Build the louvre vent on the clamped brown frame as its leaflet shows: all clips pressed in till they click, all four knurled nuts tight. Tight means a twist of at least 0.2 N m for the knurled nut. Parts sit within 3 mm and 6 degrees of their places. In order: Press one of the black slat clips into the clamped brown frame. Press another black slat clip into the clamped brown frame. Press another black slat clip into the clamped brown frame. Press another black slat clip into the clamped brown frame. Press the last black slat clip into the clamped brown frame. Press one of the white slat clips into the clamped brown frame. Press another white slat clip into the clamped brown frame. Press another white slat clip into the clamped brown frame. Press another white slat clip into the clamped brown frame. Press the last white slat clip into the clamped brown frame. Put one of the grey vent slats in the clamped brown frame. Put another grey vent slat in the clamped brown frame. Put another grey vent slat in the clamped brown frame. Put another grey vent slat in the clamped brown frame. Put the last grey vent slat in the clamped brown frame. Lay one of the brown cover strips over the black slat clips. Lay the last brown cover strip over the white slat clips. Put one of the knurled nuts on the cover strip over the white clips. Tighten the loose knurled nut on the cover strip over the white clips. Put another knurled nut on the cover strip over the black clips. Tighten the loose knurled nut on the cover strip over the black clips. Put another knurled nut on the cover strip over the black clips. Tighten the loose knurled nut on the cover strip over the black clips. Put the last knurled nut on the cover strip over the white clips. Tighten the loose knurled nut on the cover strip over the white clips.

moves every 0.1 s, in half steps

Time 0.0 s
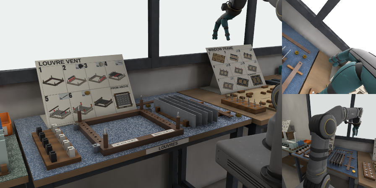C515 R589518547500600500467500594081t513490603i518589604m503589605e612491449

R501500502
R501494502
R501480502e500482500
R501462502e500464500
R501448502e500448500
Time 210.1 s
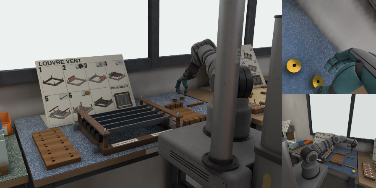C515 R556596603500600500448500586038t513515604i520565605m505565605e562530507

hold
hold
R497498499
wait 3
R500508500
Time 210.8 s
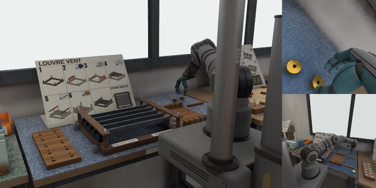C515 R555596603500600500448500586038t513515604i520565605m505565605e561530507

R502516499
R503528501
R504532499
R503532501
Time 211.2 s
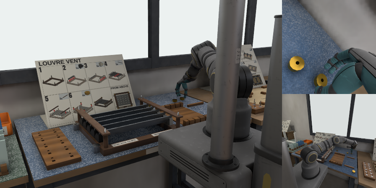C515 R556600603500600500448500585038t513515604i520565605m505565605e562532507

R503526501t500502500i500498500m500498500
R500516500t500505500i500496500m500495500
Ri500496500
Rt500504500i500496500m500495500
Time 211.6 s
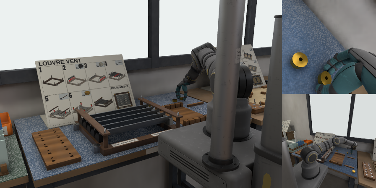C515 R556603603500600500448500586029t513519604i520561605m505560605e562533507

Rt500503500i500496500m500495500
Rt500503500i500496500
Rt500501500i500499500m500500501
Rt501508499i500497500m500497499
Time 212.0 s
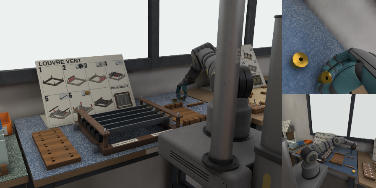C515 R556603603500600500448500586024t513520604i520557605m505557606e562533507

Rt501518495i499493498m500492497
Rt502524492i499489497m499488495
Rt501519493i499492497m499489495
R500492500t501517495i499492498m499488496
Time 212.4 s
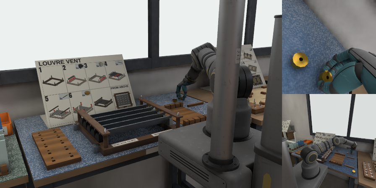C515 R556603603500600500448500586018t513525604i520555604m505557605e562533507

R500480500t500514496i499493499m500490497
R499462498500502500500t500512496i499495499m501491497
R497440495t500510497i499496499m501493498
R492410491500504500500t500507498i499498499m500494498
